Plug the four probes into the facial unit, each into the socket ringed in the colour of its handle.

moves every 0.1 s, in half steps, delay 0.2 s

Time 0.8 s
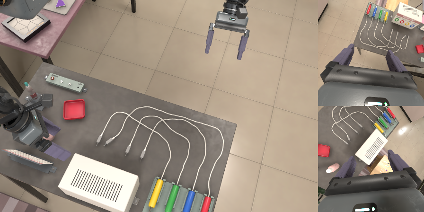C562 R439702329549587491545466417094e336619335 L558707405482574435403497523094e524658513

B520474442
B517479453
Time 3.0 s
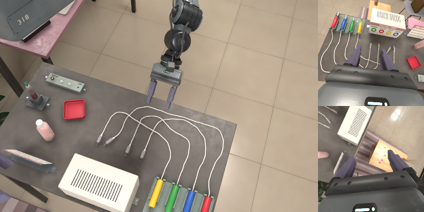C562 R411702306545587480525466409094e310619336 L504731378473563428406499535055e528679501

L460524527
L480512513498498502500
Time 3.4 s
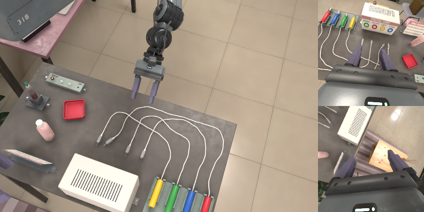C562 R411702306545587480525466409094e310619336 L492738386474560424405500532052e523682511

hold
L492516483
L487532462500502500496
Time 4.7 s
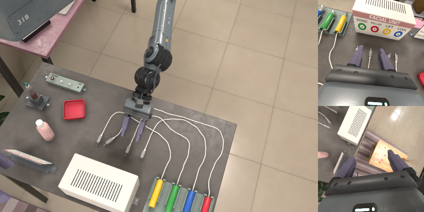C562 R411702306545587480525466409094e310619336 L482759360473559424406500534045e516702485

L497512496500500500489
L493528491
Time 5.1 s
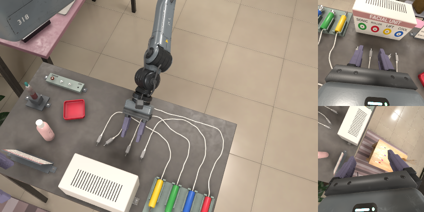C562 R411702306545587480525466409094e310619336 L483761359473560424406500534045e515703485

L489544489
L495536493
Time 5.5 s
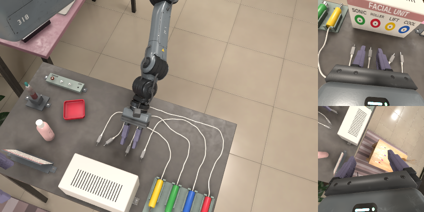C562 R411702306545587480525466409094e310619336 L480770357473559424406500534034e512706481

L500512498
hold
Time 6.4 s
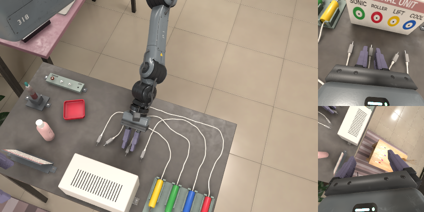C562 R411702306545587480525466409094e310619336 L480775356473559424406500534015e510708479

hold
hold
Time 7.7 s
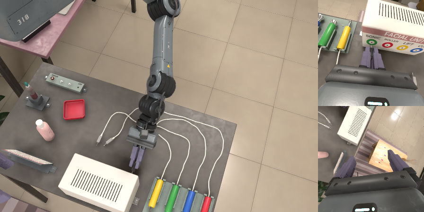C562 R411702306545587480525466409094e310619336 L486765336473559424406500534010e512704461

hold
hold
hold
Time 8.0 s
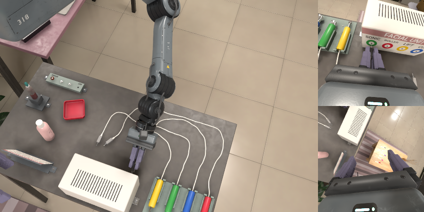C562 R411702306545587480525466409094e310619336 L486765336473559424406500534010e511704461

L499502496500502500500
L497502492
L497500490
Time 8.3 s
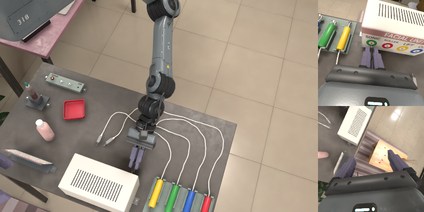C562 R411702306545587480525466409094e310619336 L486766336473559424406500534010e511704461

L497500490
L495500489
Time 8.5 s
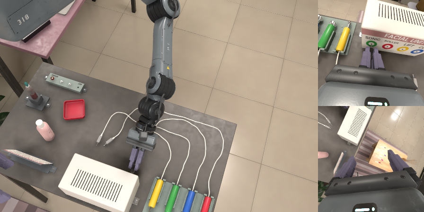C562 R411702306545587480525466409094e310619336 L486766334472559425406500535010e511704460

L494498487
hold
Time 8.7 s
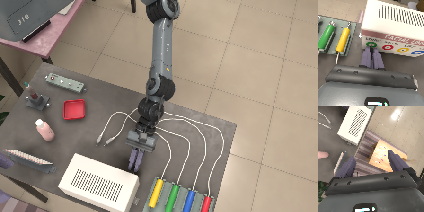C562 R411702306545587480525466409094e310619336 L485766333472560425406500535010e511704459

hold
hold
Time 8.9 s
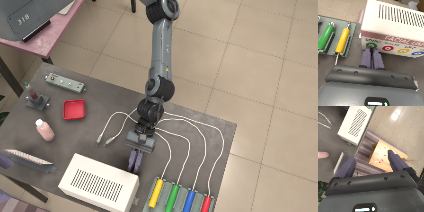C562 R411702306545587480525466409094e310619336 L485766333472560425406500535010e511704458

L494496487496500501500
L489492476494502503500
L483486463489502505500
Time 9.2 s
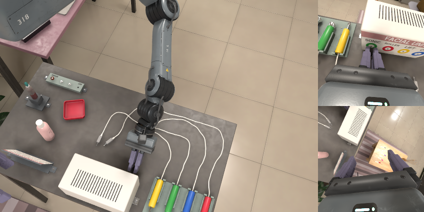C562 R411702306545587480525466409094e310619336 L485766333472560425406500535010e510704457

L476480452487502504500
L477480459487500504500
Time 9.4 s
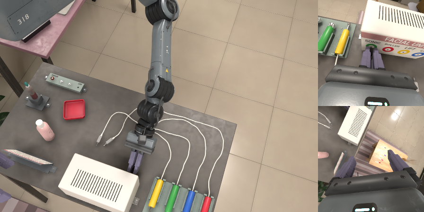C562 R411702306545587480525467409094e310619336 L485766332472559425406500535010e510704456

L481480463
L490488483494502501500
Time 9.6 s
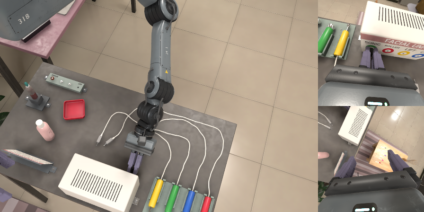C562 R411702307545587481525467409094e310619336 L485766331472559424406500535010e509704455

L500498500500500500500
L501500504500500500500
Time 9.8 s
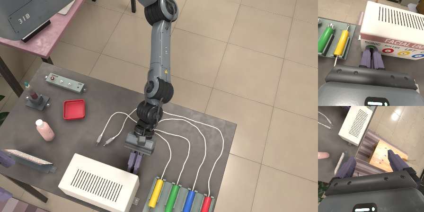C562 R411702307545587481525467409094e310619336 L484766331472559424406500534010e509704455

L501500504
hold
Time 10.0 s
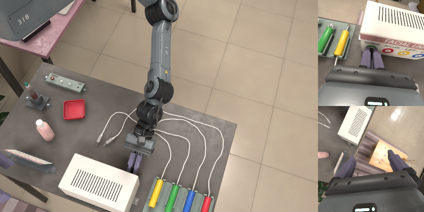C562 R411702306545587480525466409094e310619336 L484766331472560425406500534010e510704456

hold
L500500502502500500514
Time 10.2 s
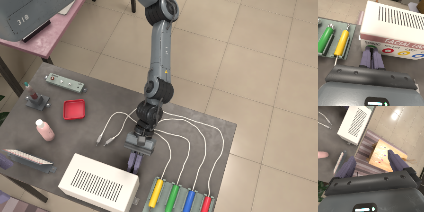C562 R410701306545587480525466409094e310619336 L484766331472559424406500535010e510704456

L500500500
hold
hold
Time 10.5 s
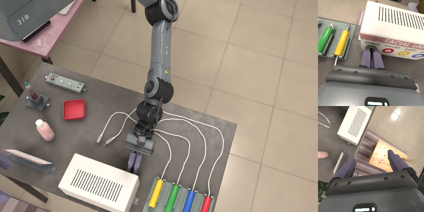C562 R411702306545587480525466409094e310619336 L484766331472559424406500534010e510704456

hold
hold
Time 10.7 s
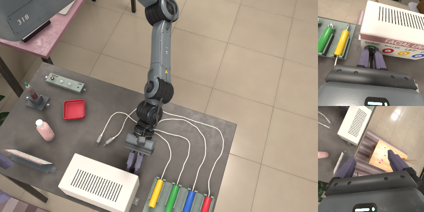C562 R411702306545587480525466409094e310619336 L485766331472560425406500534024e510704456

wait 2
L505486511500500500509
L507472525500502500519
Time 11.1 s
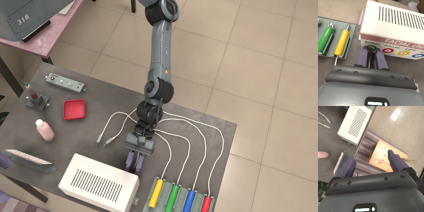C562 R411702306545587480525466409094e310619336 L485766331472560425406500534024e510704456

L500468544500508500500
L486470557500516500500
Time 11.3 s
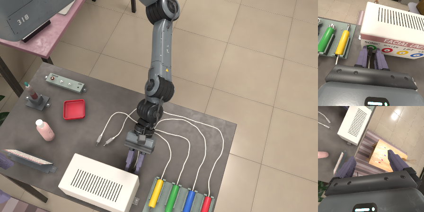C562 R411702306545587480525466409094e310619336 L485764333472560425406500535024e511704457

L471482563500524500500
L459496563500530500500
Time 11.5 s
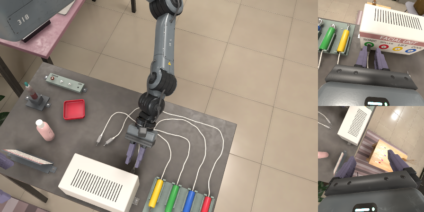C562 R411702306545587480525466409094e310619336 L485761337470560425407500537024e514702461

L453502564500534500500
L453502564502534500500
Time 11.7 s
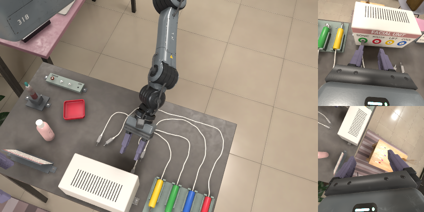C562 R411702306545587480525466409094e310619336 L482759344464560428411500545043e517701466

L457502563502532500500
L458504561500530500500
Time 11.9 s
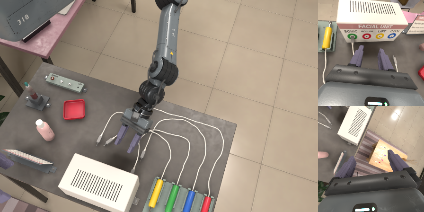C562 R411702306545587480525466409094e310619336 L477759351455560434417501556043e518699469

L465504550500526500500
L475502535502518500500
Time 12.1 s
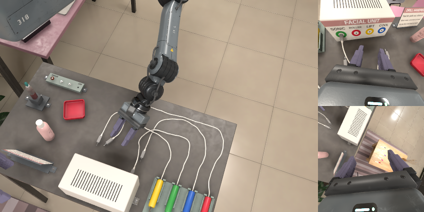C562 R411702306545587480525466409094e310619336 L471759360446560441426500568043e520698471

L488498517502510500500
L495500505500504500500
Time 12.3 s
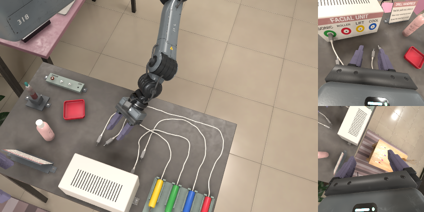C562 R411702306545587480525466409094e310619336 L467760365441561446433500574043e521697473

hold
hold
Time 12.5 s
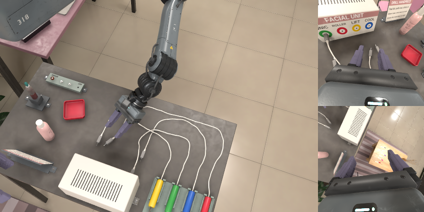C562 R411702306545587480525466409094e310619336 L466760366440561448435500576043e521696473

L496514497500500500490
L491528495
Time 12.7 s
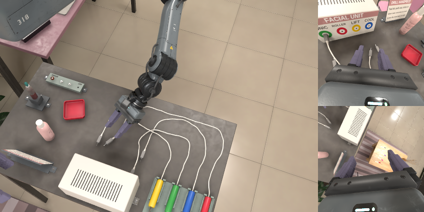C562 R411702306545587480525466409094e310619336 L466760366440561448435500576043e521696473

L483540494500498502500
L483546494
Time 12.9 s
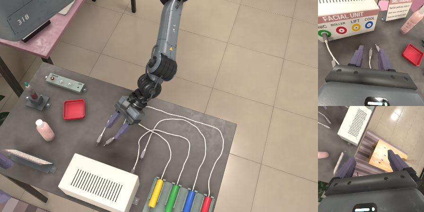C562 R411702306545587480525466409094e310619336 L466762366440561448435500576043e521696472

L484544496
L493536495
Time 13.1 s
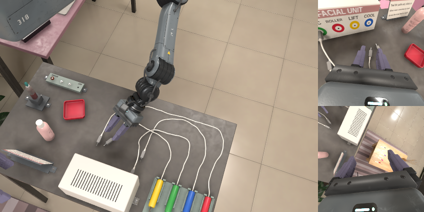C562 R411702306545587480525466409094e310619336 L464767365439560448435500576033e519698471

L496530497
L498522500
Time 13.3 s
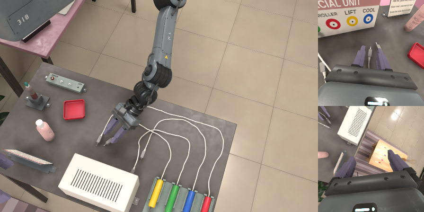C562 R411702306545587480525466409094e310619336 L462771365439560448435500576033e517701470

L498512500
hold
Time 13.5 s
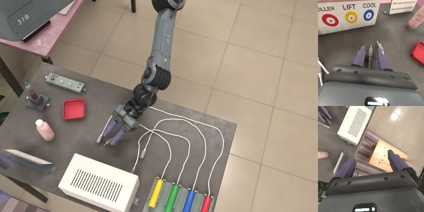C562 R411702306545587480525466409094e310619336 L462774364439560448434500576033e516702469

hold
L502500500500500500466
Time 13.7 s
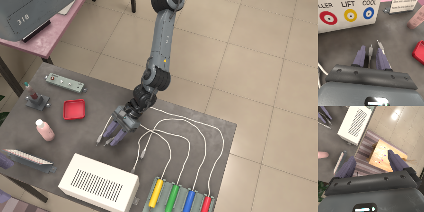C562 R411702306545587480525466409094e310619336 L462775364439560448434500575033e515702468

hold
hold
hold
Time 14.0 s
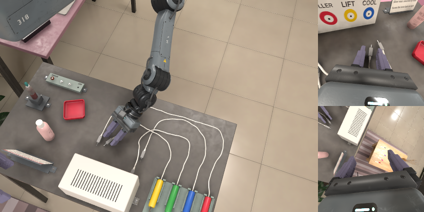C562 R411702306545587480525466409094e310619336 L462775364439560448434500575033e515702468

hold
hold
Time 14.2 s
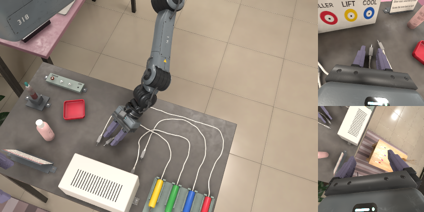C562 R411702306545587480525466409094e310619336 L462775364440560448434500575032e515702468

hold
hold
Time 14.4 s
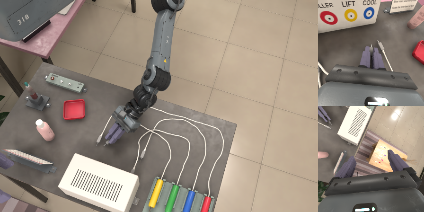C562 R411702306545587480525466409094e310619336 L462775364440560448434500575012e515702468

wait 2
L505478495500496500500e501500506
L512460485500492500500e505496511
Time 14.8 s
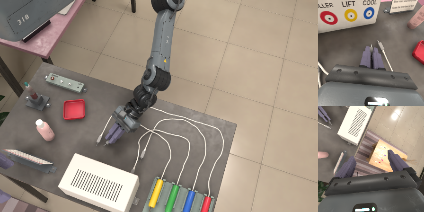C562 R411702306545587480525466409094e310619336 L462775364440560448434500575010e515702468

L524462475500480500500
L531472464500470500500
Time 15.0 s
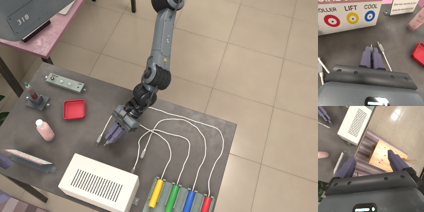C562 R411702306545587480525466409094e310619336 L463772363441560446433500574010e515702469

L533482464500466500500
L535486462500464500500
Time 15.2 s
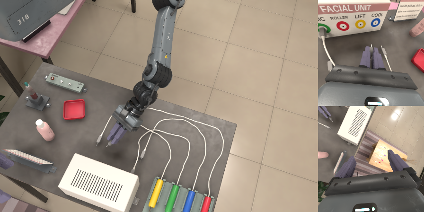C562 R411702306545587480525466409094e310619336 L466768360446560441426500568011e516702470

L535490462500462500500
L531492462498464500500
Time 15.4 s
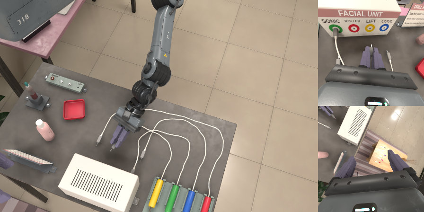C562 R411702306545587480525466409094e310619336 L470766356454560435418500557011e515703472

L518498456498474500500
L505502450500482500500
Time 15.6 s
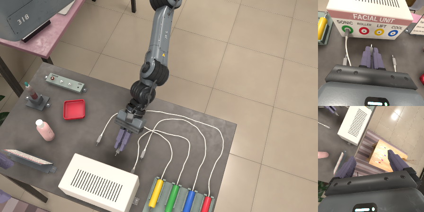C562 R411702306545587480525466409094e310619336 L473765352464560429411499545010e513704473

L496502455
L492502469
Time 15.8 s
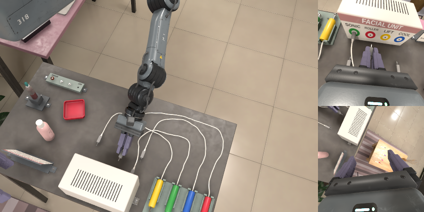C562 R411702306545587480525466409094e310619336 L475765346470560426407500537010e511706471

L494502483
hold
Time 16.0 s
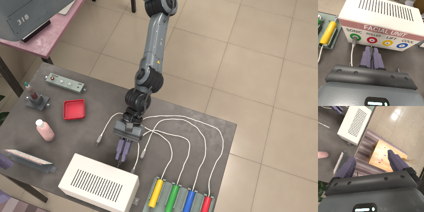C562 R411702306545587480525466409094e310619336 L474766342472560425406499535010e510707467

hold
hold
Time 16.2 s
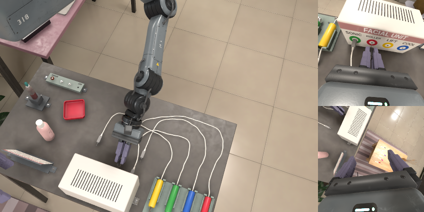C562 R411702306545587480525466409094e310619336 L474766340472560425406500535010e509707465

L498500498
L497500494500498500500
L495498489
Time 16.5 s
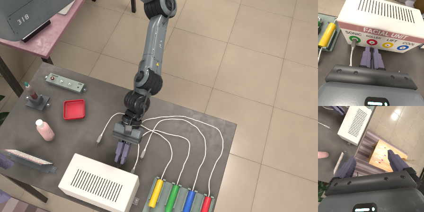C562 R411702306545587480525466409094e310619336 L474766340472560425406500535010e509707465

L495498489
L496500487
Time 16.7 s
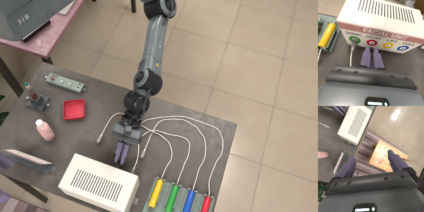C562 R411702306545587480525466409094e310619336 L473766340472560425406500534010e508708464

L496500487
L495498489
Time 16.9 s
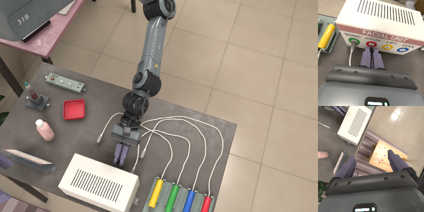C562 R411702306545587480525466409094e310619336 L473766339473560425406500534010e508708463

hold
hold
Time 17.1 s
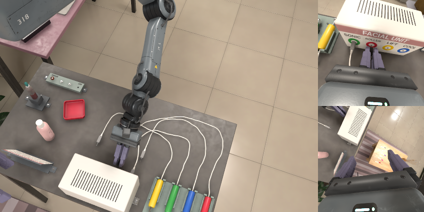C562 R411702306545587480525466409094e310619336 L472766338473561425406500534010e508708462

L494494485496500501500
L489492474494500501500
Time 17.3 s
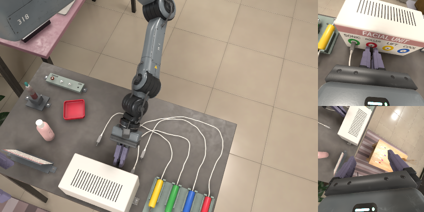C562 R411702306545587480525466409094e310619336 L472766338473561425406500534010e508708462

L485486464490502503500
L480480457485502506500
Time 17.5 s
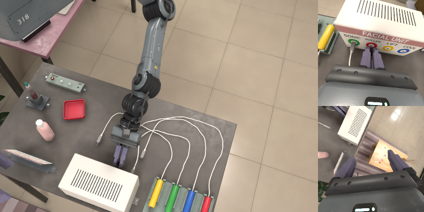C562 R411702306545587480525466409094e310619336 L472766337473560425406500534010e507708462

L481480459
L483480463489500505500
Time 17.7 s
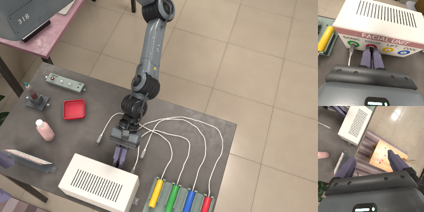C562 R411702306545587480525467409094e310619336 L472766336472560425406500534010e507708460

L492488483496500501500
L502496502500500500500
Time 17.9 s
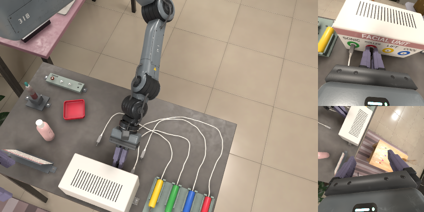C562 R411702307545587481525467409094e310619336 L472766336472559424406500534010e506708460

L503498504
L501500504
